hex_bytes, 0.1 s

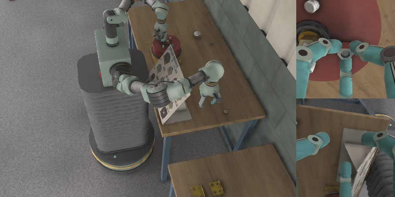R 297 1194 893, 1 100 1, -99 0 17, 50, tips 0 -33 147, 28 16 147, -28 17 146. L 88 1373 1582, 0 100 0, -98 0 -19, 13, tips 0 14 146, 13 -7 146, -13 -7 146. Base. Camera 1518, 0 80 61, 100 0 0

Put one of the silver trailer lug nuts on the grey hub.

7FC8017FF800800800A558008008008008008008008008007FF7FF7B28007FF730E638008107F48107F27F57E47F2802800800800
